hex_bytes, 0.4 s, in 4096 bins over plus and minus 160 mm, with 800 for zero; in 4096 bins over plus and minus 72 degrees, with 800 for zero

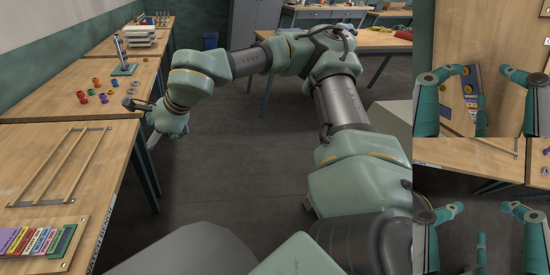R -133 325 376, -46 84 29, 35 -13 93, 72, tips 0 -44 146, 38 22 147, -38 22 146. L -624 365 -87, -40 89 23, 71 14 69, 71, tips 0 44 146, 38 -22 147, -37 -22 146. Base. Camera 465, 0 67 75, 100 0 0

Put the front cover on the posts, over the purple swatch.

8008008008008008007EA8008008008008008008008008006A02D58FF8C67D87317E9800800800800800800800800800800800800
